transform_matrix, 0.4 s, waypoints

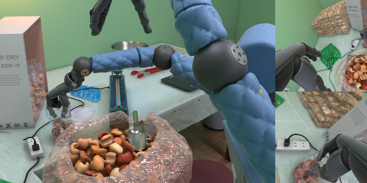R 767 -378 120, 0 0 -100, 98 -19 0, 5, tips 17 31 123, 25 61 124, 6 44 74, -13 40 66. L 494 -64 517, 0 0 -100, -100 0 0, 96, tips 17 13 122, 29 -106 123, 6 -107 125, -18 -107 121. Camera 433 668 672, 3 -92 -40, -100 -3 0
right matrix: 0.195 0.981 0.000 0.767 0.981 -0.195 0.001 -0.378 0.001 0.000 -1.000 0.120; gripper: 0.005; thumb: 0.017 0.031 0.123; index: 0.025 0.061 0.124; middle: 0.006 0.044 0.074; ring: -0.013 0.040 0.066
left matrix: 0.001 -1.000 -0.002 0.494 -1.000 -0.001 0.002 -0.064 -0.002 0.002 -1.000 0.517; gripper: 0.096; thumb: 0.017 0.013 0.122; index: 0.029 -0.106 0.123; middle: 0.006 -0.107 0.125; ring: -0.018 -0.107 0.121

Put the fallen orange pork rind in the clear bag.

right matrix: 0.195 0.981 0.000 0.768 0.981 -0.195 0.001 -0.378 0.001 0.000 -1.000 0.122; gripper: 0.002; thumb: 0.017 0.033 0.123; middle: 0.006 0.044 0.075
left matrix: 0.001 -1.000 -0.002 0.495 -1.000 -0.001 0.002 -0.064 -0.002 0.002 -1.000 0.517
